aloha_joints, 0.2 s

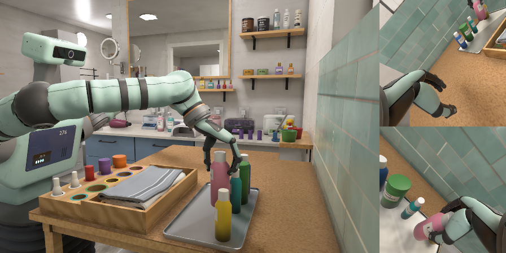R joints 119 37 -87 53 -122 81 -153, 735 -89 133, 0 0 -100, 100 -8 1, 37, tips 13 12 104, 18 62 105, 3 62 105. L joints 142 102 -114 111 115 -69 45, 534 349 154, 0 1 -100, -98 18 0, 42, tips 13 -12 105, 18 -66 106, 4 -67 105. Torso joints 145. Base. Camera 859 -653 307, -33 93 -14, 94 33 0
[2.474, 1.781, -1.982, 1.929, 2.014, -1.206, 0.782, 0.52, 0.013, -0.012, 0.105, 0.018, -0.066, 0.106, 0.004, -0.067, 0.105, 2.077, 0.649, -1.512, 0.932, -2.129, 1.415, -2.671, 0.46, 0.013, 0.012, 0.104, 0.018, 0.062, 0.105, 0.003, 0.062, 0.105, 0.145, 0.000, 0.000, 0.000]

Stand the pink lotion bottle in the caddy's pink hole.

[2.475, 1.782, -1.981, 1.930, 2.014, -1.208, 0.782, 0.52, 0.012, -0.012, 0.105, 0.018, -0.066, 0.106, 0.004, -0.067, 0.105, 2.114, 0.714, -1.510, 1.063, -2.147, 1.475, -2.628, 0.28, 0.014, 0.030, 0.101, 0.017, 0.051, 0.103, 0.003, 0.056, 0.103, 0.145, 0.000, 0.000, 0.000]
